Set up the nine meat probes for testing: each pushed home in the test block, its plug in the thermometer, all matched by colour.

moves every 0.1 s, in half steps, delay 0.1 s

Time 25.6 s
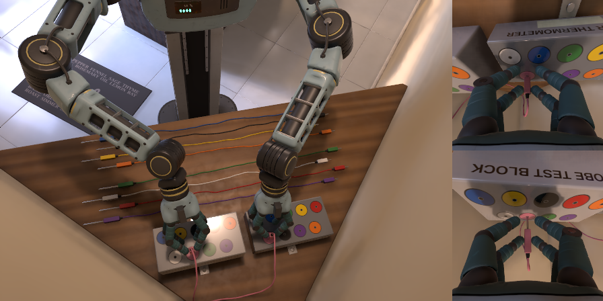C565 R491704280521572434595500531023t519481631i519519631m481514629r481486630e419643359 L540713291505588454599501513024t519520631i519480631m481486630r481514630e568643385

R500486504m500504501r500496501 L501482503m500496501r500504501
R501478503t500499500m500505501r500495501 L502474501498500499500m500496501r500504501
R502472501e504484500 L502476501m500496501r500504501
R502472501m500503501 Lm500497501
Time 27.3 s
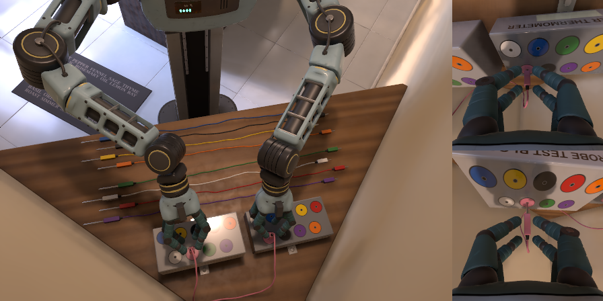C565 R491696280521572434595501531015t519484631i519515631m481515631r481483631e419639359 L540709291506588453599501513013t519513632i519484631m481484631r481516631e568641385

Rt500504500i500495500m500495500r500504500 Lt500494500i500506500m500505500r500496500
Rt500504500i500495500m500495500r500504500 Lt500495500i500505500m500505500r500496500
Rt500504500i500495500m500495500 Li500506499m500505500r500496500
Rt500504500i500495500m500495500r500504500 Li500505499m500505500r500496500
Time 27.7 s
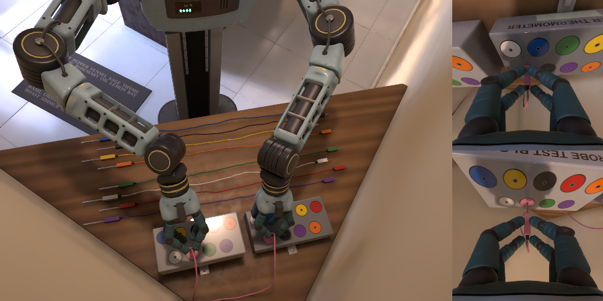C565 R491696280521572434595501530004t519489631i519509631m481510631r481488631e419639359 L540709291506588453599501513000t519506632i519491631m481490631r481512631e568641385

Rt500504500m500499500r500504500 Lt500498499i500503500m500501500r500499500
Rt500504500i500495500r500499500 Lt500492496i500509496m500508496r500492496
Rt500505500i500494500 Lt500486493i500519490m500518490r500482491
Rt500506500 Lt500480489i500528482m500527483r500473484
Rt500507499 Lt500480488i500529481m500528482r500472483
